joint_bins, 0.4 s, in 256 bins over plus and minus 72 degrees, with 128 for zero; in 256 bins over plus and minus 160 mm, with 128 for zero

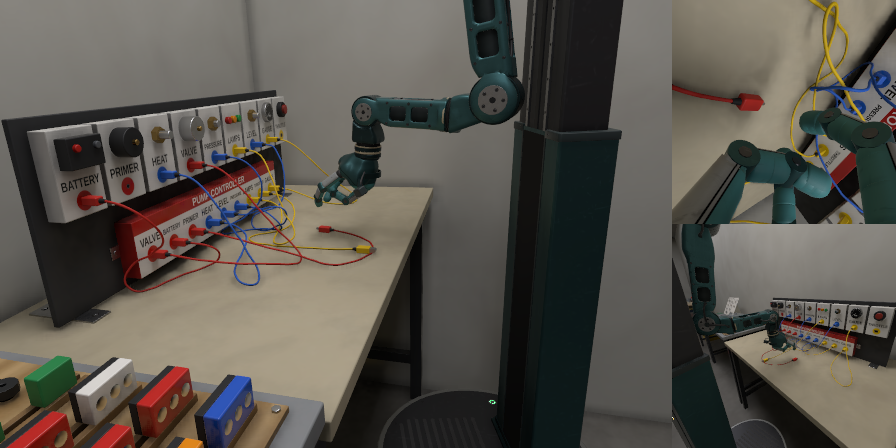R joints 27 -17 110 1 -88 -3, 359 -134 80, 65 -28 -71, 65 -29 71, 33, tips 0 27 114, 21 12 152, -21 12 152. Torso joints 816. Base. Camera 312 963 372, 3 -95 -30, -100 -1 -5

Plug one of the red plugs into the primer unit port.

133 129 121 129 133 124 58 128 128 128 128 128 128 128 128 128 128 128 128 128
